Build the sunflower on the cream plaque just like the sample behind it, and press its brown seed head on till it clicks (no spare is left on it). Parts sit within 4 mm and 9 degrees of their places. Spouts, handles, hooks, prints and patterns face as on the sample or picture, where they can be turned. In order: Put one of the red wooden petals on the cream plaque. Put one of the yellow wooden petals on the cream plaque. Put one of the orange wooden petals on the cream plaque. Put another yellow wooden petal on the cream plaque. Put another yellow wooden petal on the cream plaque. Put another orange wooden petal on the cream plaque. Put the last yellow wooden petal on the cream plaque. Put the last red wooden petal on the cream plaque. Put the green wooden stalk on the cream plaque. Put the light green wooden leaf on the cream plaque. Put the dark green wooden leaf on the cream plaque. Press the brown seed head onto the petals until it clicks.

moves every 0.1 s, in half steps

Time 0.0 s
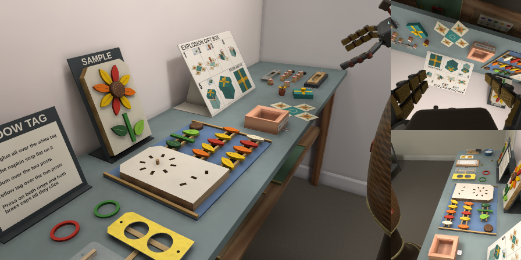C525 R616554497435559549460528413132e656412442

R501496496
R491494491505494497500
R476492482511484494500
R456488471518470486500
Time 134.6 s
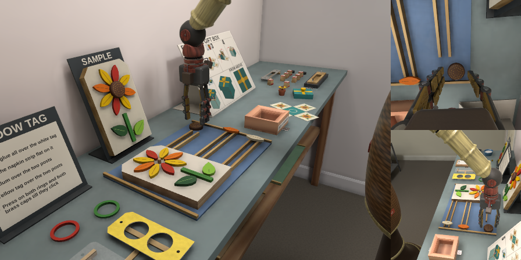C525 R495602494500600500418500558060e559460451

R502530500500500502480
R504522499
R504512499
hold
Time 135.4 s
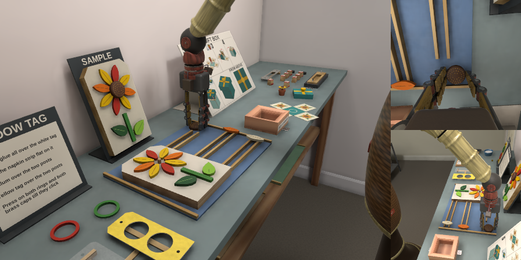C525 R495607494500600500418500557048e558464452

hold
R504482501
R502466498
R498448488500502500500
R494440471500504498500
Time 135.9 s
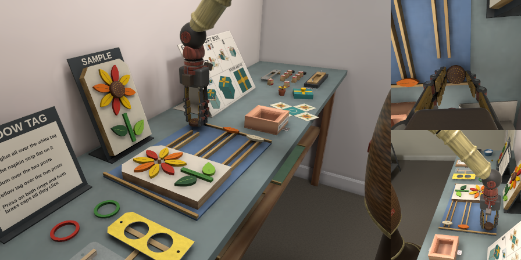C525 R495603494499600500418500558048e559460450

R478436440500508500500
R469442409500510500500
R462454387500512498500
R459468381500512498500
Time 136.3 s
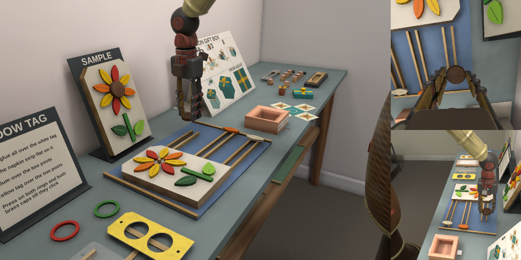C525 R488590476500600501423499563048e557450439

R459482381498512500500
R458488383498510502500
R457494382498510502500
R457502381500512500500
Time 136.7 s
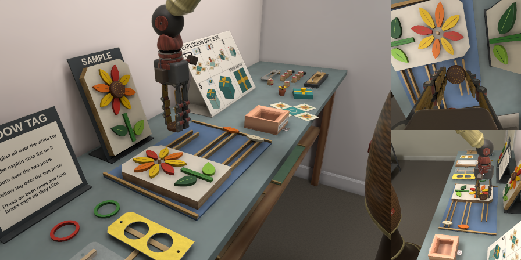C525 R479588451500600501428500569048e553448425

R459512381500512500500
R462522389500512502500
R473526421498508502500
R486526458498506502500
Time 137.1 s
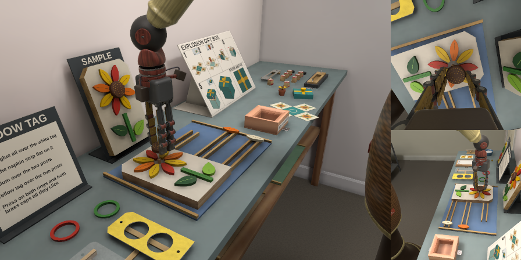C525 R470593428501600501434500575048e547452412

R496514485
hold
hold
hold
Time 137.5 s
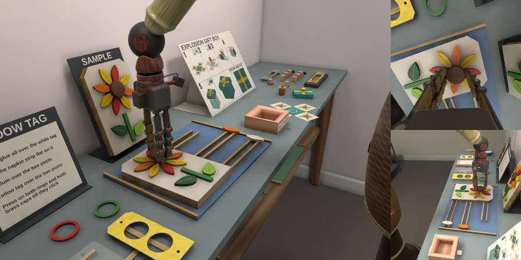C525 R470595426500600500435500576048e546454412

hold
R502502498
R502506498500502500500
R504508499
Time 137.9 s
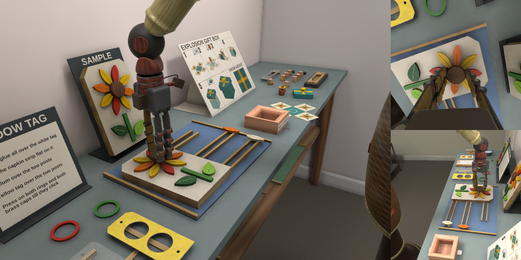C525 R470596426500600500435500576048e546455412

R504508501
R504508501
R502510500
R502510500
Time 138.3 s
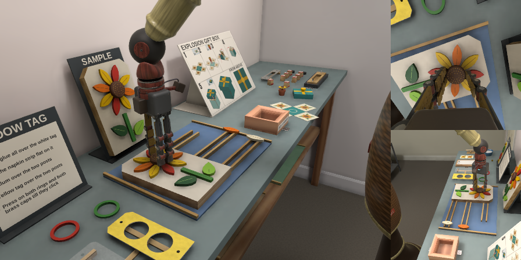C525 R470598426500600500436500577048e545456412

R502510500
hold
hold
hold
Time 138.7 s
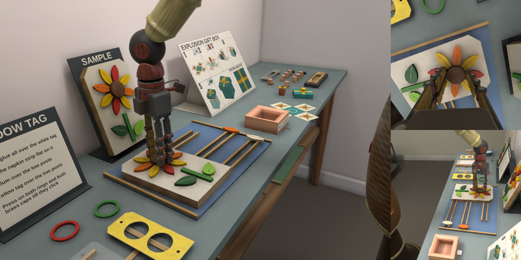C525 R470599426500600500436500577048e544457412

R502504500500500500510
R502502500
R502500500
Re492502501
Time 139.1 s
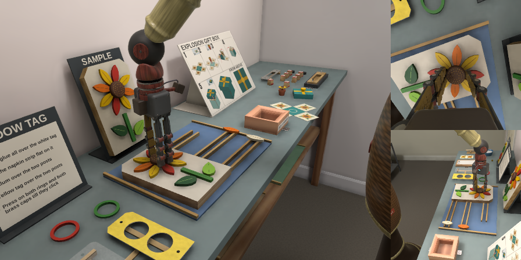C525 R469599426501600500436500577051e544458412

hold
hold
hold
R504492499
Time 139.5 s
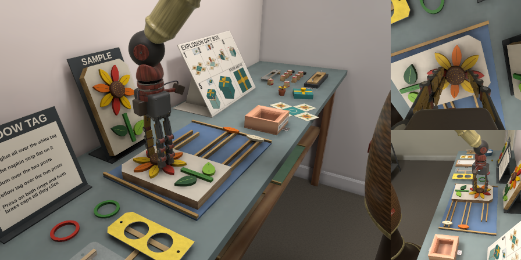C525 R469600426500600500436500577058e544457412

R502478500
R504460499500500502540
R511450496501500508540
R520448489502500514540
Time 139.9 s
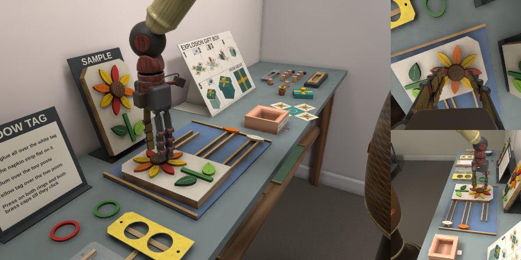C525 R470594425498600500436498577058e547451411

R529438482503500521540
R533424479504500525540
R538416477506500527540
R535418479506500527500
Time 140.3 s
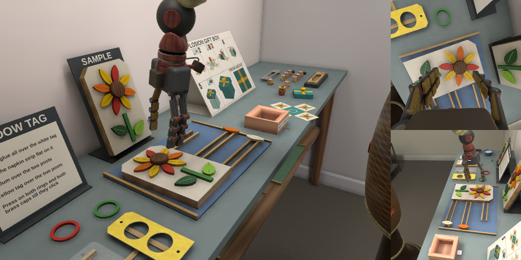C525 R476579421480598504437484576088e560433407

R529436484503500521500
R518458488502500512500
R509480495
hold
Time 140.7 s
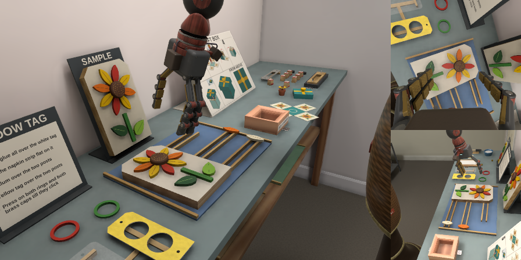C525 R480570419469595506440475576111e569424405

hold
hold
hold
hold
